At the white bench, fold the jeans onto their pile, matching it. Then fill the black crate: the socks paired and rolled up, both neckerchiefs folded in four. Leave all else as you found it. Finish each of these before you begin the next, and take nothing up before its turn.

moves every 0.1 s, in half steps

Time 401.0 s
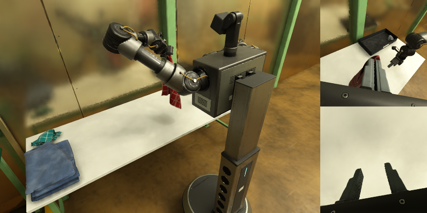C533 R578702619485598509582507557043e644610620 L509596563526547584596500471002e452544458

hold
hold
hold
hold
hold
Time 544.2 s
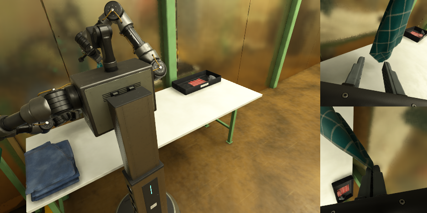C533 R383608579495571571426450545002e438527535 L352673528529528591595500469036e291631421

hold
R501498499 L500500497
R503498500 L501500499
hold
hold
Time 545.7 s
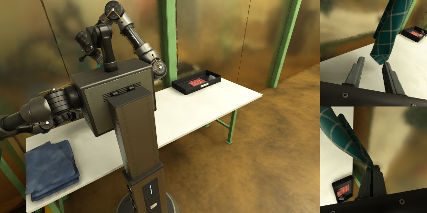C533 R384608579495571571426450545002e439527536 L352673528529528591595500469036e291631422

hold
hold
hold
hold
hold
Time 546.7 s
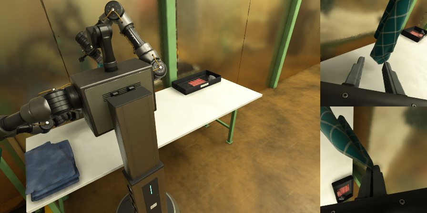C533 R384608579495571571426450545002e439527536 L352673528529528591595500469036e291631422

hold
hold
hold
hold
hold
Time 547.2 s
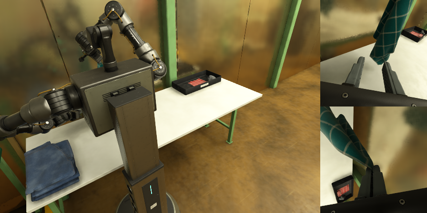C533 R384608579495571571426450545002e439527536 L352673528529528591595500469036e291631422

hold
hold
hold
hold
hold
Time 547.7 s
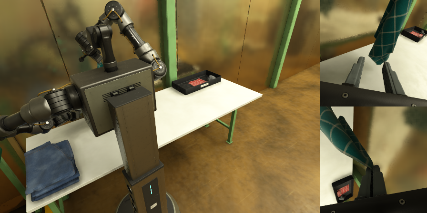C533 R384608579495571571426450545002e439527536 L352673528529528591595500469036e291631422

hold
hold
hold
hold
hold
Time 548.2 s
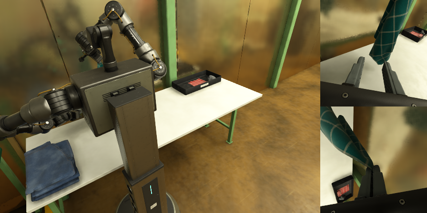C533 R384608579495571571426450545002e439527536 L352673528529528591595500469036e291631422

hold
hold
hold
hold
hold
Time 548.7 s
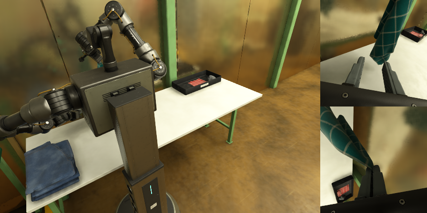C533 R384608579495571571426450545002e439527536 L352673528529528591595500469036e291631422

hold
hold
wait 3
R500492500e499492499 L500494500e500492500
R500478500e499478499 L500478500e500478500
R501462499e501462499 L501460499e499462499
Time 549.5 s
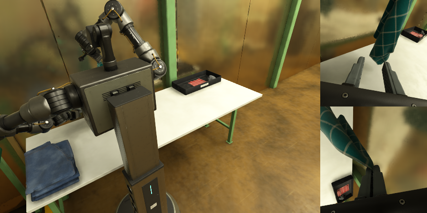C533 R384607579495571571426450545002e439525536 L352672528529528591595500469036e291629422

R503450500e504454499 L501448499e499454499
R503444500e504452499 L501446499e499450499
R500450500e501454499 L500452500e499454499
R500456500e499456499 L500456500e500456500
R500466500e496460501 L499466501e501462501
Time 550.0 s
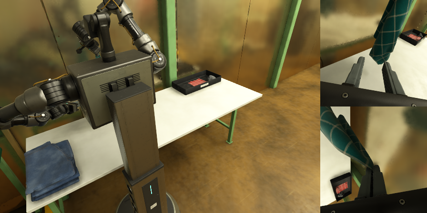C533 R384594579495571571426450545002e440513535 L352659528529528591595500469036e291617421

R500480500e494472503 L500480500e501474501
hold
hold
hold
hold
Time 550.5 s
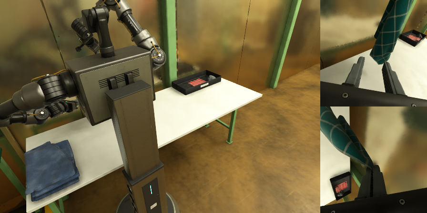C533 R384591579495571571426450545002e439510536 L352656528529528591595500469036e291614421

hold
hold
hold
hold
hold
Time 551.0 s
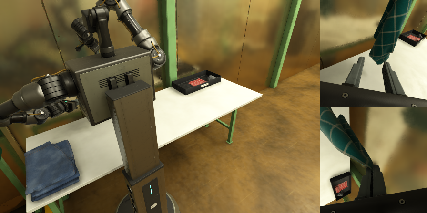C533 R384591579495571571426450545002e439510536 L352656528529528591595500469036e291614421

hold
hold
hold
hold
hold
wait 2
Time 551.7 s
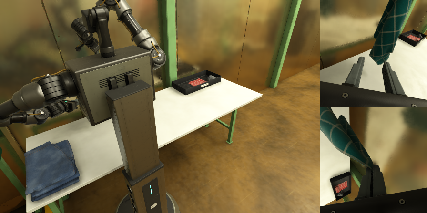C533 R384591579495571571426450545002e439510536 L352656528529528591595500469036e291614421

hold
hold
hold
R507512504497510500500 L504504499501498499500
R514522508496522499500 L508510497
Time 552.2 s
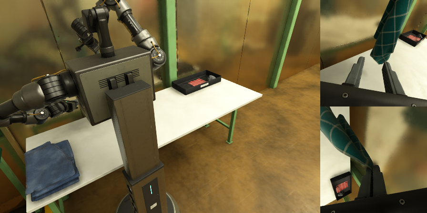C533 R384592579496571570427450547002e438510536 L352657528529528592595500470036e292615421

R520530511494528500500 L513514496500496497500
R518528510496526501500 L511514497
R518528510496526501500 L513512496501496499500
R520526508494526500500 L513512496501494499500
R518526507494526500500 L516512496
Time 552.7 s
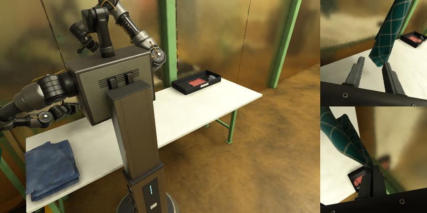C533 R389599582512574566441452565002e433516539 L355660527526527593596499473036e294620422

R518524507494528500500 L514512497499496499500
R517524508494528500500 L513512499499496499500
R516524507494528500500e482518501 L513514499500494497500
R516524507494526500500e480512492 L513514499501494499500
R517522506496526501500e483514497 L514512497501496499500
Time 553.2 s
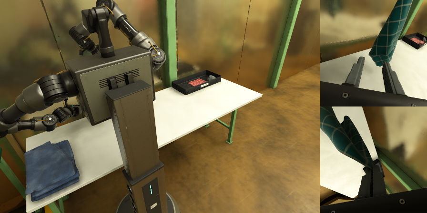C533 R393606584527577557458456579002e428521540 L359664527523527594597497477036e296626423

R516520504496526501500e486518509 L514512497501496499500
R516518504494526500500 L516512499501496499500
R514518506494526500500 L516514501500494497500
R514518506496528501500 L516514501
R514518506494528500500 L517514500499496499500
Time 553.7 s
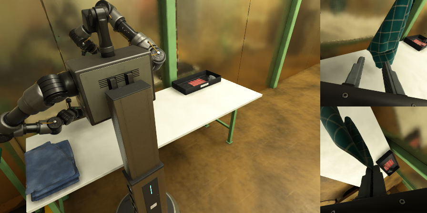C533 R397610585539580546478459589002e424526543 L362667526520526595598495481036e300633424

R513516504493528501500 L514512500500496500500
R514514503494526503500e492514506 L514514500501494499500
R513512501497526503500e493510499 L516514501
R511512503497526503500e493512504 L517514500500496500500
R511512503497528506500e497512514 L517512500500496500500
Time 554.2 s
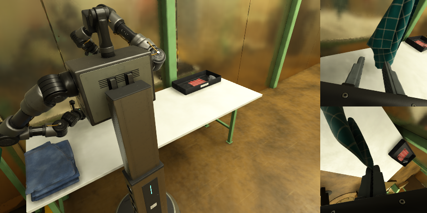C533 R400614586546582533501463593002e422530545 L366670526516525595599495485036e304640426

R511512503497528506500e500514520 L517514503500496497500
R510512504497528506500e501516521 L517514503500496497500
R510512504497528506500e500512514 L518512504501496499500
R510512501497528506500e501506510 L517514503500496500500
R508510500499526504500 L518512504500496500500
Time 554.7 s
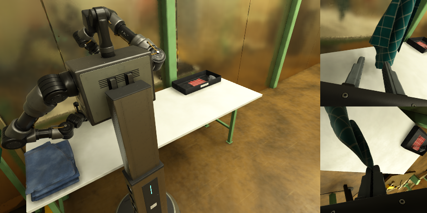C533 R402617587549585520523465591002e422533549 L370674527514525596599493488036e309646428

R508510500499526504500 L518512504501496499500
R508510503497528506500 L521514504501496499500
R508510503497528506500 L520516506500496500500
R508508503497528506500 L520514506500496500500
R508508500497528506500 L520512506501496499500
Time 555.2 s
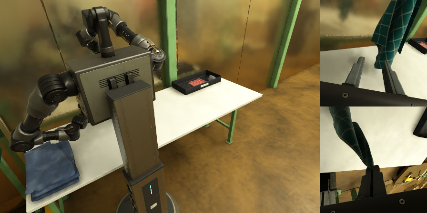C533 R404620587548588505548469582002e424536555 L375678528510525596599493491036e315653429

R507506501497528506500 L520514506501496499500
R506506500499526504500e511504517 L521514507500496500500e524522516
R506506500499526504500 L521514507499496499500
R506506500497526506500 L520514508500496497500
R506504500497528506500e517500520 L520514508501496499500
